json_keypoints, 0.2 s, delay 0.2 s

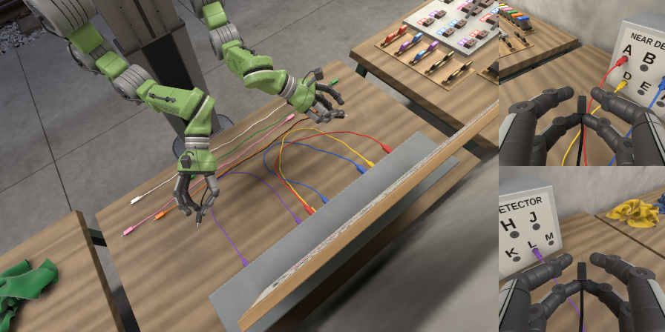R 640 -211 155, 67 -56 -49, -62 -78 4, 20, tips 18 -18 146, 18 18 146, -18 9 144, -18 -9 144. L 637 262 156, 61 61 -50, 70 -71 -1, 20, tips 18 18 147, 18 -18 147, -18 -9 145, -18 8 145. Base. Camera 875 -154 710, -40 19 -90, 59 80 -10
{"right": {"points": [559.8, -144.3, 214.4, 652.2, -195.9, 154.6, 627.5, -227.0, 156.3], "thumb": [18.4, -18.2, 146.1], "index": [18.4, 17.5, 146.4], "middle": [-18.4, 8.8, 143.6], "ring": [-18.4, -9.0, 143.6]}, "left": {"points": [563.3, 189.0, 215.9, 650.9, 248.2, 155.7, 623.1, 276.3, 155.9], "thumb": [18.4, 17.9, 146.9], "index": [18.4, -17.6, 146.6], "middle": [-18.4, -8.6, 145.2], "ring": [-18.4, 8.4, 144.8]}, "base": [0.0, 0.0, 0.000]}

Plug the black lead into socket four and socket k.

{"right": {"points": [580.3, -144.6, 213.8, 683.8, -166.3, 153.5, 669.4, -203.7, 155.7], "thumb": [18.4, -18.3, 146.1], "index": [18.4, 17.6, 146.7], "middle": [-18.4, -8.1, 134.8], "ring": [-18.4, 7.9, 134.7]}, "left": {"points": [580.3, 132.6, 215.3, 679.2, 170.6, 155.6, 658.3, 204.2, 155.6], "index": [18.4, -17.6, 146.7], "middle": [-18.4, 8.4, 136.3], "ring": [-18.4, -8.6, 135.8]}, "base": [-0.1, -0.1, 0.000]}
